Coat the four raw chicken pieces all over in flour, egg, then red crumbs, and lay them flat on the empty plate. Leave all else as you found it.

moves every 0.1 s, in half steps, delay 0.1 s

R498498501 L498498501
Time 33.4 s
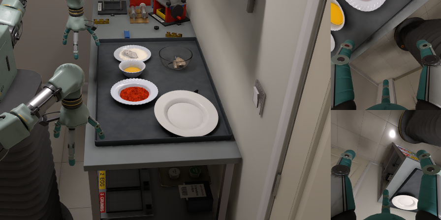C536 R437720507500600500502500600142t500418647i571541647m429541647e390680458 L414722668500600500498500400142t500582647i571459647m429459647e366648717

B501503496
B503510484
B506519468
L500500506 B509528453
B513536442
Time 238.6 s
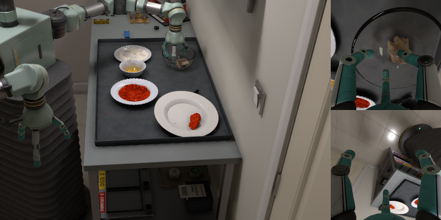C536 R410720505500600500495500600142t500418647i571541647m429541647e345677483 L519764725501600500591500542059t500538647i533481647m467481647e449699738

hold
L495496497
L508492504
L518482509500504500500
L523472511500508500500
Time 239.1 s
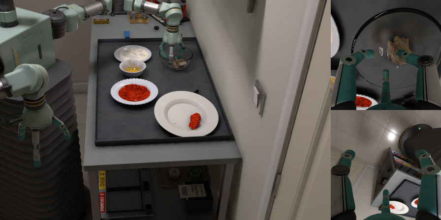C536 R410720505500600500495500600142t500418647i571541647m429541647e345677483 L516764724500600500591500542059t500538647i533481647m467481647e447699739

L520454510500516500500
L515440508500522500500
L510438505500524500500
L505448503500520500500
L501468502
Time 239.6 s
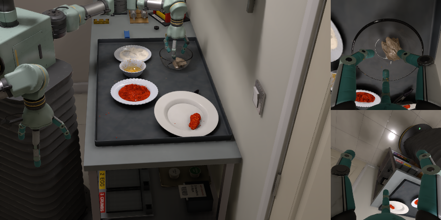C536 R411721505500600500495500600142t500418647i571541647m429541647e345677483 L520756726500600499595500532059t500538647i533481647m467481647e450697736

hold
L498492501
hold
hold
hold
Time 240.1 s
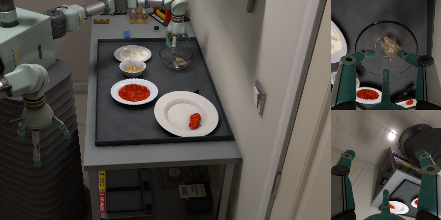C536 R410721505500600500495500600142t500418647i571541647m429541647e345677483 L521752726500600499596500528059t500538647i533481647m467481647e451697736

hold
hold
hold
hold
hold
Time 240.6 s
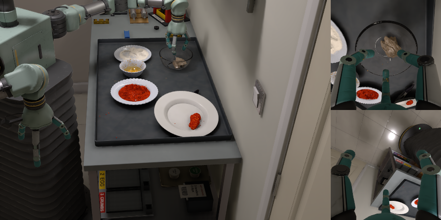C536 R410721505500600500495500600142t500418647i571541647m429541647e345677483 L521752726500600499596500528059t500538647i533481647m467481647e451696736

hold
hold
hold
hold
hold
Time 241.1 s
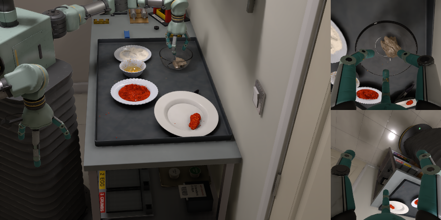C536 R410721505500600500495500600142t500418647i571541647m429541647e345677483 L521752726500600499596500528059t500538647i533481647m467481647e451696736

hold
hold
hold
hold
hold
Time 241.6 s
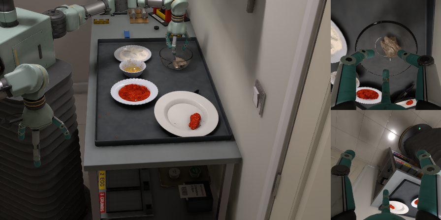C536 R410721505500600500495500600142t500418647i571541647m429541647e345677483 L521752726500600499596500528059t500538647i533481647m467481647e451696736

hold
hold
hold
hold
hold
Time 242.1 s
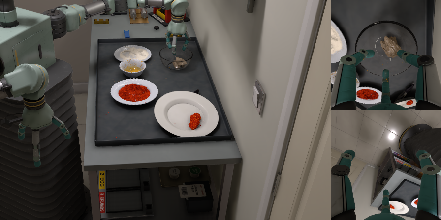C536 R410721505500600500495500600142t500418647i571541647m429541647e345677483 L521752726500600499596500528059t500538647i533481647m467481647e451696736

hold
hold
hold
hold
hold
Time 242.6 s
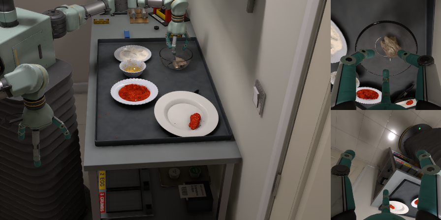C536 R410721505500600500495500600142t500418647i571541647m429541647e345677483 L521752726500600499596500528059t500538647i533481647m467481647e451696736

hold
hold
hold
hold
hold
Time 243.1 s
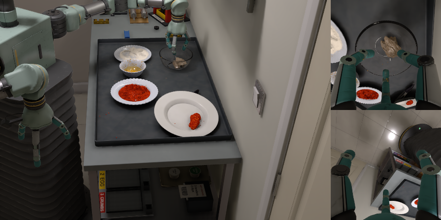C536 R410721505500600500495500600142t500418647i571541647m429541647e345677483 L521752726500600499596500528059t500538647i533481647m467481647e451696736

hold
hold
hold
hold
hold
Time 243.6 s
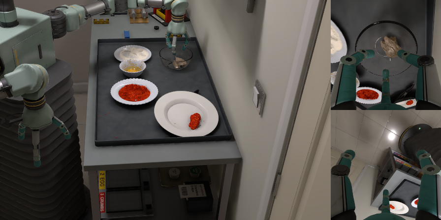C536 R410721505500600500495500600142t500418647i571541647m429541647e345677483 L521752726500600499596500528059t500538647i533481647m467481647e451696736

hold
hold
hold
hold
hold
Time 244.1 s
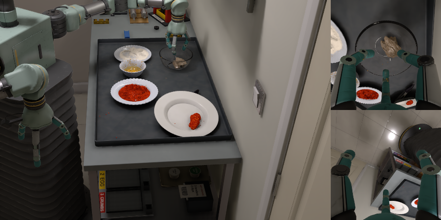C536 R410721505500600500495500600142t500418647i571541647m429541647e345677483 L521752726500600499596500528059t500538647i533481647m467481647e451696736

hold
hold
hold
hold
hold
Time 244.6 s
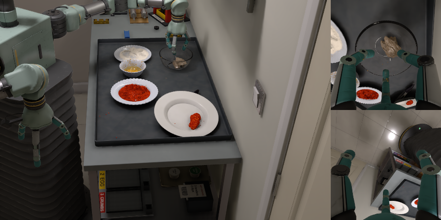C536 R410721505500600500495500600142t500418647i571541647m429541647e345677483 L521752726500600499596500528059t500538647i533481647m467481647e451696736

hold
hold
hold
hold
hold
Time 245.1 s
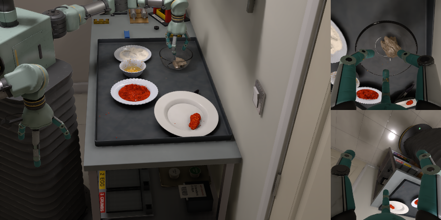C536 R410721505500600500495500600142t500418647i571541647m429541647e345677483 L521752726500600499596500528059t500538647i533481647m467481647e451696736

hold
L502512499503496495500
L508530499503492491500
L511548501504488488500
L513558502504488488500
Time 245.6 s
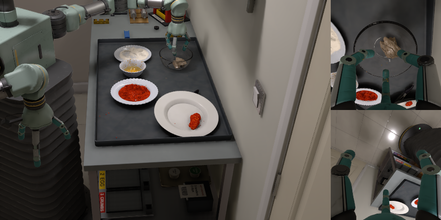C536 R410721505500600500495500600142t500418647i571541647m429541647e345677483 L522754726502600500596498529059t500538647i533481647m467481647e450697736

L509562503
L507560502
L503550501
L500536500t500496500i496502500m504502500
Lt500495500i495502500m505503500
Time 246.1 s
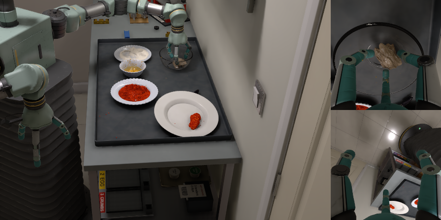C536 R410721505500600500495500600142t500418647i571541647m429541647e345677483 L524767727507600502594493534059t500538647i533481647m467481647e450700736

L497506499t500495500i495502500
Lt500495500i495503500m505503500
Lt500495500i495503500m505503500
Lt500495500i495503500
Lt500494500i495503500m505503500
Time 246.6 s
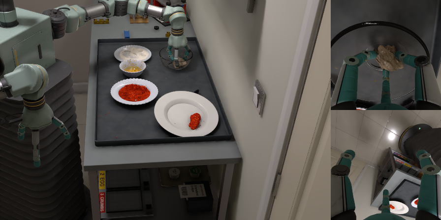C536 R410721505500600500495500600142t500418647i571541647m429541647e345677483 L524769727507600502594493534047t500531647i527485647m472484647e451701736

Lt500494500i495503500m506503500
Lt500494499i494503499
Lt500494499i493503499m502501499
Lt500494499
Lt500494500i494503500
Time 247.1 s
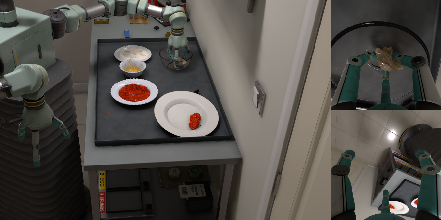C536 R410721505500600500495500600142t500418647i571541647m429541647e345677483 L524769727507600502594493534038t500525647i523488647m473485648e451701736

Lt500495500i494503499
Lt500494499i493503499m502501499
Lt500493499i492503498
Lt500493499i497501499m502501499
Lt500496498i493503497m506503498
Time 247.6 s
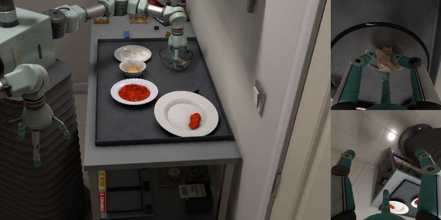C536 R410721505500600500495500600142t500418647i571541647m429541647e345677483 L524769727507600502594493534033t500519647i519490648m471484647e451701736

Lt500494497i490505496m510506497
hold
hold
hold
hold
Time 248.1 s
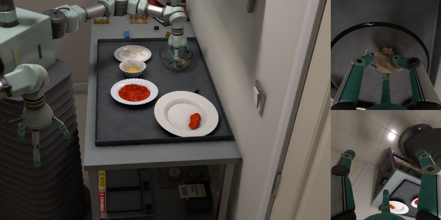C536 R410721505500600500495500600142t500418647i571541647m429541647e345677483 L524769727507600502594493534026t500516646i516493646m474485646e451701736

hold
hold
hold
hold
hold
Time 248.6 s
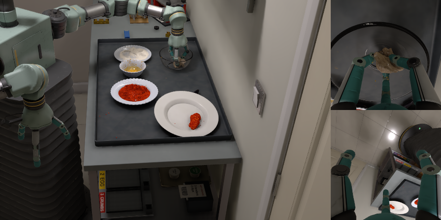C536 R410721505500600500495500600142t500418647i571541647m429541647e345677483 L524769727507600502594493534025t500516646i515493646m474485646e451701736

hold
hold
hold
hold
hold
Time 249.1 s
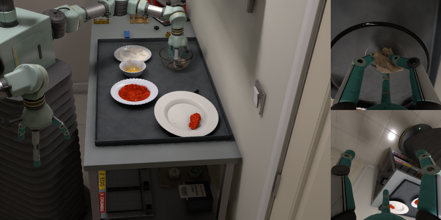C536 R410721505500600500495500600142t500418647i571541647m429541647e345677483 L524769727507600502594493534024t500515646i514494646m474486646e451701736

hold
L497484499
L497462499
L496430499
L491404503500498500500t500497499
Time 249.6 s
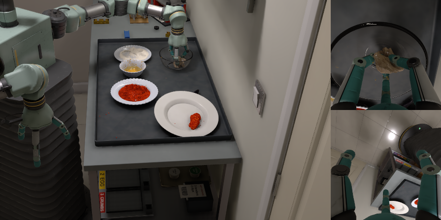C536 R410721505500600500495500600142t500418647i571541647m429541647e345677483 L524767727507600502594493534021t500515646i513494645m476486646e451701736

L468408513500494500500m505503499
L441428524499490503500t500497499
L406458540499484503500i499501499
L382478552497480503500t500497499i498501500
L366490560497476505500
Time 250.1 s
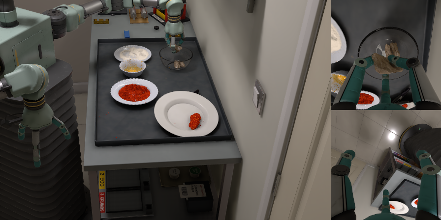C536 R410721505500600500495500600142t500418647i571541647m429541647e345677483 L517753730506600502592493538016t500513645i510495644m479487646e444697741

L360496560496476506500
L358500560496476506500m503503499e376490557
L359506558496476506500e372492547
L363526557497476505500m504503499e380502538
L372548553497476505500t500497500e389508529
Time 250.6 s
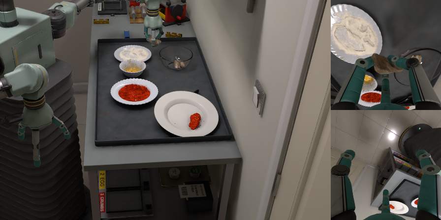C536 R410720506500600500495500600142t500418647i571541647m429541647e345677483 L490752742503600501585497553014t500512645i508495644m480487646e419694754

L400568542497482505500e418516519
L431580527t500497499i499501499
L462580513499494503500t500497499i498501500m504503499
L483570506t500497499
L497548505i498501500
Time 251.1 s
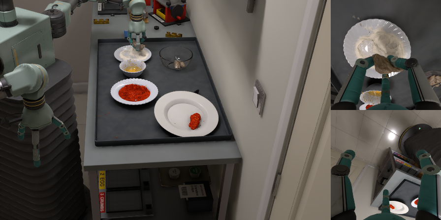C536 R410720505500600500495500600142t500418647i571541647m429541647e346677483 L472765750500600500578500562012t500511645i508496644m481488646e402696758

L504526507t500497499m503504498
L503508503t500497499m503504498
L495500497i499501499
L483498487m503503499
L472496480t500497499
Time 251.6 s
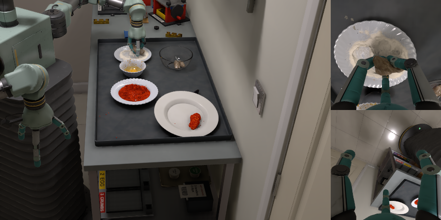C536 R410721505500600500495500600142t500418647i571541647m429541647e345677483 L472772751500600500578500563009t500510645i506496644m482489645e403698758

L473488477
L482478479499496498500i499501500e482504502
L506468468493484492500
L532464456484470484500m503503499
L552476440478458478500t500497499
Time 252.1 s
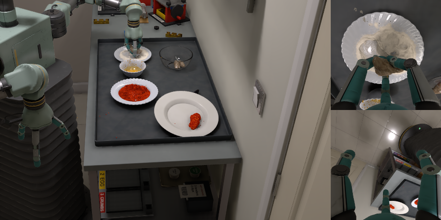C536 R410721505500600500495500600142t500418647i571541647m429541647e345677483 L469770747501600499576500565008t500509645i506496644m483489645e399698759

L559492436477454476500i498501499
L546510449483464480500m504503498
L527520468489478487500
L510516486t500504500i505498501m500501499
Lt500516501i516492502m492497501
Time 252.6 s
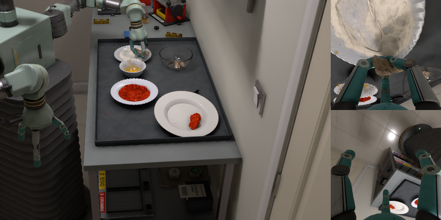C536 R411721505500600500495500600142t500418647i571541647m429541647e346677483 L479769736516598489557500582007t500509646i505496644m483489645e401704758

L499500498t500523501i523488502m488494501
Lt500520500i519489502m489495501e504506499
Lt500515500m491495501
Lt500505500m493497501
Lt500499500m494497501
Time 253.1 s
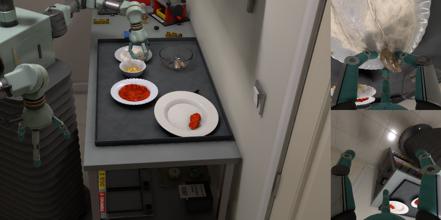C536 R410720505500600500495500600142t500418647i571541647m429541647e345677483 L479770736517598488556500583049t500535646i527484647m472484646e401705758

Lt500497500m499500500
Lm502501500
hold
hold
hold
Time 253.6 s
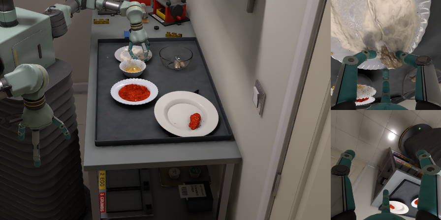C536 R410721505500600500495500600142t500418647i571541647m429541647e345677483 L479770736517598488556500583052t500534647i529483647m469482647e401705758

L497494499
L503480495504500505500
L508460491508500512500
L520444483516500524500
L527442478521500531500
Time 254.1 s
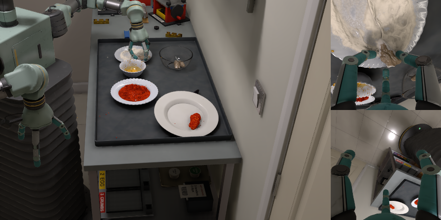C536 R410720505500600500495500600142t500418647i571541647m429541647e345677483 L480768735515598490556500583051t500534647i529483647m470483647e403704758

L522458478518500528500
L512476485
hold
hold
hold
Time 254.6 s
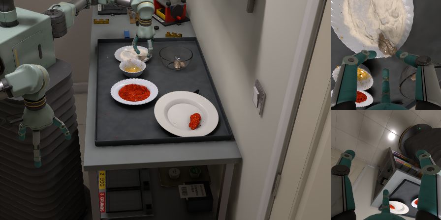C536 R411721505500600500495500600142t500418647i571541647m429541647e345677483 L483761732500600500556500583051t500534647i529483647m470483647e416698755

hold
hold
hold
hold
hold
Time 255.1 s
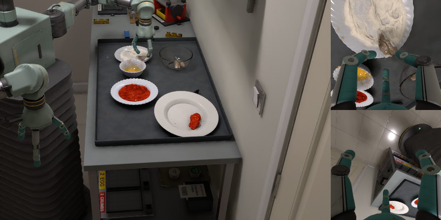C536 R410721505500600500495500600142t500418647i571541647m429541647e345677483 L483761733500600500556500583051t500534647i529483647m470483647e416698755

hold
hold
hold
hold
hold
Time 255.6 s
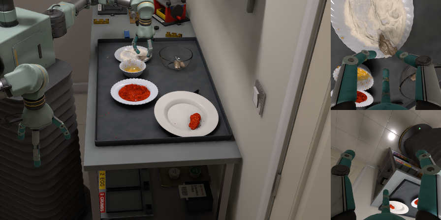C536 R410720505500600500495500600142t500418647i571541647m429541647e345677483 L483761733500600500556500583051t500534647i529483647m470483647e416698755

hold
hold
hold
hold
hold
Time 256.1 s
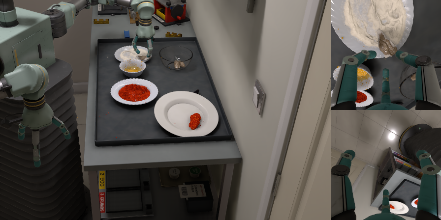C536 R410721505500600500495500600142t500418647i571541647m429541647e345677483 L483761733500600500556500583051t500534647i529483647m470483647e416698755

L490502508497502497500t500503500i503498500m498499500
L482510516491504492500
L470522529485508488500e441520513
L465530533483508487500
L469538527485508488500
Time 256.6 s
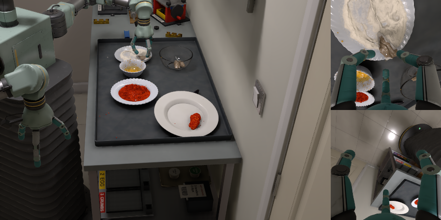C536 R411721505500600500495500600142t500418647i571541647m429541647e345677483 L481763735503600496558502582056t500536647i531482647m469482647e412699757

L482540515
L493534504
L497524499t500496500i496502500m504502500
L499514498t500495500i495503500m505503500
L498508501t500495500m505503500
